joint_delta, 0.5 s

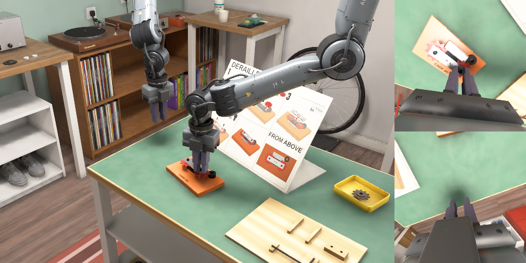R joints 59 38 -118 88 -41 -23 41, 344 -244 945, 0 0 -100, 100 10 0, 20. L joints 6 3 -40 69 -20 -70 94, 341 26 902, -1 0 -100, -58 82 1, 14. Torso joints 750. Base. Camera 830 819 1539, -45 -75 -49, -86 51 0

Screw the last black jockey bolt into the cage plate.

R501500500501500500500500 L440441554515772491778486 B500500500
